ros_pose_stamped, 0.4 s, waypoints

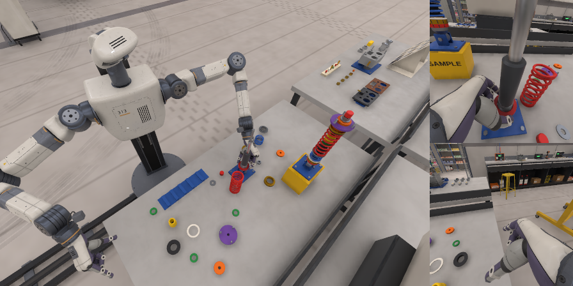R 594 -272 195, 20 57 -80, 94 -34 0, 72, tips 15 -12 123, 15 106 124, 6 43 74, -10 40 66, -21 39 60. L 478 400 80, 23 -60 -77, -93 -36 0, 34, tips 17 -12 125, 15 -77 125, 6 -45 63, -10 -43 56, -22 -42 51. Base. Camera 852 -33 987, -51 32 -80, 51 86 3
right_pose: {position: {x: 0.5944, y: -0.2721, z: 0.1953}, orientation: {x: -0.776, y: -0.545, z: -0.260, w: 0.183}}
right_gripper: {position: 0.0718}
right_thumb: {thumb_x: 0.0152, thumb_y: -0.0123, thumb_z: 0.1230}
right_index: {index_x: 0.0154, index_y: 0.1056, index_z: 0.1238}
right_middle: {middle_x: 0.0059, middle_y: 0.0434, middle_z: 0.0744}
right_ring: {ring_x: -0.0098, ring_y: 0.0403, ring_z: 0.0659}
right_little: {little_x: -0.0214, little_y: 0.0392, little_z: 0.0599}
left_pose: {position: {x: 0.4783, y: 0.4001, z: 0.0798}, orientation: {x: 0.775, y: -0.532, z: 0.283, w: 0.191}}
left_gripper: {position: 0.0340}
left_thumb: {thumb_x: 0.0173, thumb_y: -0.0119, thumb_z: 0.1247}
left_index: {index_x: 0.0147, index_y: -0.0768, index_z: 0.1250}
left_middle: {middle_x: 0.0063, middle_y: -0.0451, middle_z: 0.0627}
left_ring: {ring_x: -0.0101, ring_y: -0.0426, ring_z: 0.0561}
left_little: {little_x: -0.0218, little_y: -0.0416, little_z: 0.0511}
base: {forward: 0.0000, left: 0.0000, turn_left: 0.000}

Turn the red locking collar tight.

right_pose: {position: {x: 0.5944, y: -0.2717, z: 0.1956}, orientation: {x: -0.775, y: -0.545, z: -0.260, w: 0.183}}
right_gripper: {position: 0.0719}
right_thumb: {thumb_x: 0.0149, thumb_y: -0.0120, thumb_z: 0.1231}
right_index: {index_x: 0.0156, index_y: 0.1057, index_z: 0.1242}
right_middle: {middle_x: 0.0061, middle_y: 0.0437, middle_z: 0.0739}
right_ring: {ring_x: -0.0099, ring_y: 0.0403, ring_z: 0.0658}
right_little: {little_x: -0.0212, little_y: 0.0392, little_z: 0.0598}
left_pose: {position: {x: 0.4784, y: 0.3991, z: 0.0808}, orientation: {x: 0.748, y: -0.570, z: 0.271, w: 0.205}}
left_gripper: {position: 0.0190}
left_thumb: {thumb_x: 0.0164, thumb_y: -0.0380, thumb_z: 0.1196}
left_index: {index_x: 0.0178, index_y: -0.0565, index_z: 0.1211}
left_middle: {middle_x: 0.0063, middle_y: -0.0446, middle_z: 0.0627}
left_ring: {ring_x: -0.0106, ring_y: -0.0432, ring_z: 0.0561}
left_little: {little_x: -0.0211, little_y: -0.0408, little_z: 0.0518}
base: {forward: 0.0000, left: 0.0001, turn_left: 0.000}
